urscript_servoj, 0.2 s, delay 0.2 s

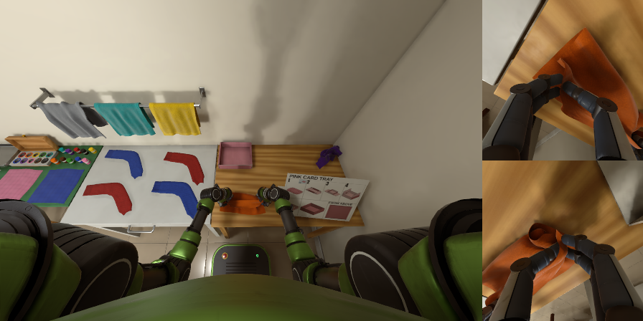R joints -6 -9 84 35 -50 120, 423 -134 45, 0 0 -100, -65 -76 0, 0, tips 0 -5 142, 12 7 144, -12 6 145. L joints -14 -8 83 34 -48 123, 420 92 47, 0 0 -100, 59 -81 0, 0, tips 0 9 143, 12 -7 144, -12 -9 145. Torso joints 807. Base. Head 0 57. Camera 102 0 1020, 54 0 -84, 0 -100 0
servoj([-0.1131, -0.1591, 1.4700, 0.6151, -0.8668, 2.0861]) # right
rq_move(255) # right
set_thumb([0.000, -0.005, 0.142]) # right
set_index([0.012, 0.007, 0.144]) # right
set_middle([-0.012, 0.006, 0.145]) # right
servoj([-0.2372, -0.1408, 1.4573, 0.5927, -0.8414, 2.1416]) # left
rq_move(255) # left
set_thumb([0.000, 0.009, 0.143]) # left
set_index([0.012, -0.007, 0.144]) # left
set_middle([-0.012, -0.009, 0.145]) # left
set_torso([0.807])
set_base([0.000, 0.000, 0.0000])
set_head([-0.0008, 1.0017])

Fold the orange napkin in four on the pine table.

servoj([-0.1053, -0.1611, 1.4211, 0.6464, -0.8301, 2.0375]) # right
set_thumb([0.000, 0.008, 0.135]) # right
set_index([0.012, -0.004, 0.139]) # right
set_middle([-0.012, -0.004, 0.139]) # right
servoj([-0.2461, -0.1429, 1.4088, 0.6131, -0.7946, 2.1123]) # left
set_thumb([0.000, -0.006, 0.135]) # left
set_index([0.012, 0.003, 0.139]) # left
set_middle([-0.012, 0.003, 0.139]) # left
